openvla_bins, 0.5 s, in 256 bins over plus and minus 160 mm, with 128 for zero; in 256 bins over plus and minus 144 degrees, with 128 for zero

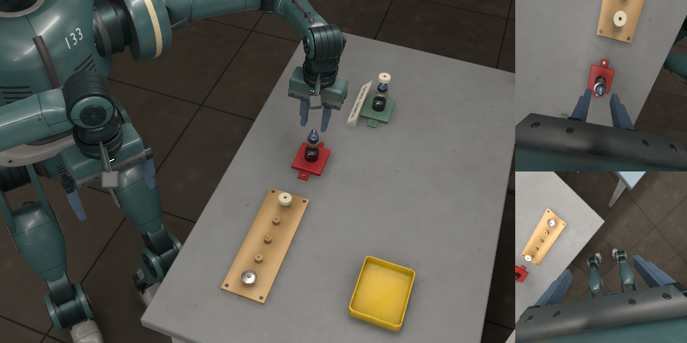R -229 39 983, -1 65 76, -84 41 -36, 110. L 121 -105 1299, -1 66 75, -92 -30 25, 34. Base. Camera 1046, 0 -65 -76

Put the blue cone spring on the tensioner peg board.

128 128 128 128 128 128 255 130 129 135 128 128 128 79 128 128 128
